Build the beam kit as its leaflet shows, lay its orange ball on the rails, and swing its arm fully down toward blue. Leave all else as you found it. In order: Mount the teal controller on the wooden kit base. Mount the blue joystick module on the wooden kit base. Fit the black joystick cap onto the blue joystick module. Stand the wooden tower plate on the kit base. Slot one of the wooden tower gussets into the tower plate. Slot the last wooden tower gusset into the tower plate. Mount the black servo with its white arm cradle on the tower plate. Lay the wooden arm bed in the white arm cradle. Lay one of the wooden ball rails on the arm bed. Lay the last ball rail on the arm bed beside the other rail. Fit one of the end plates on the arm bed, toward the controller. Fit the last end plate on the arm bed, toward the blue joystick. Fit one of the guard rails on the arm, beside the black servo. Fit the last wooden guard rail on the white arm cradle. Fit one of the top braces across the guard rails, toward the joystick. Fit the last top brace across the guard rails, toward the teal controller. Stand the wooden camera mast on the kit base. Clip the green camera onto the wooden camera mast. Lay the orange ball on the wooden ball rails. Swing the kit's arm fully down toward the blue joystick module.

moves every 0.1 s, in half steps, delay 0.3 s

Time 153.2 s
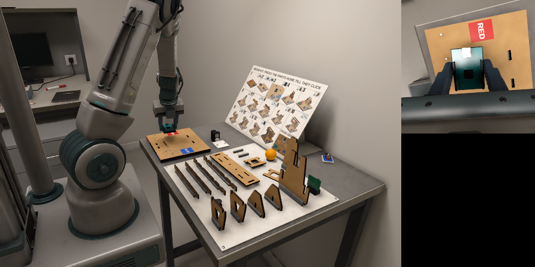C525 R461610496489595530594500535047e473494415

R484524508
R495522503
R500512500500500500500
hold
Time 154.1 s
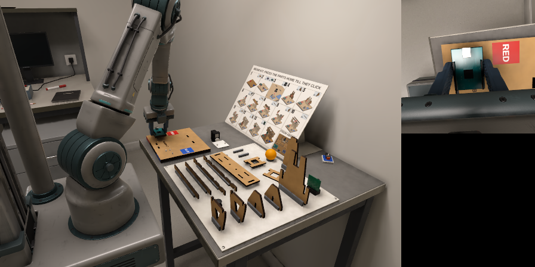C525 R453617500486594530591500541047e472498423

hold
R498504501
hold
R500506498
R500510500
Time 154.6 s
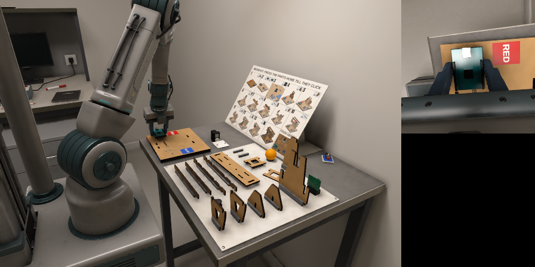C525 R453618501487595529591499541047e471498425

R500514500
R500512500
R500512500
R500510498
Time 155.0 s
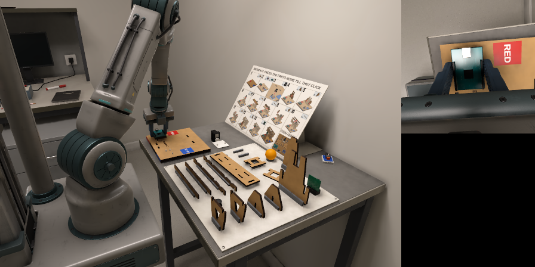C525 R453619501487595529591499541047e471499426

R500510500
R500516500
R500520500
R500522500
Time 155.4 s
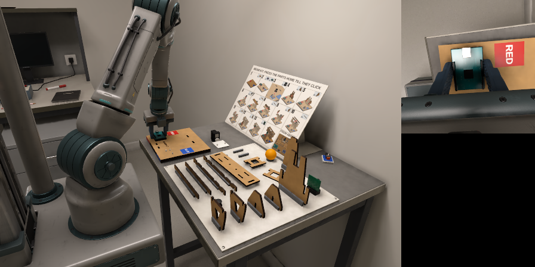C525 R453621501487595530591499541047e471499427

hold
R500518500
R500514500
R500508500
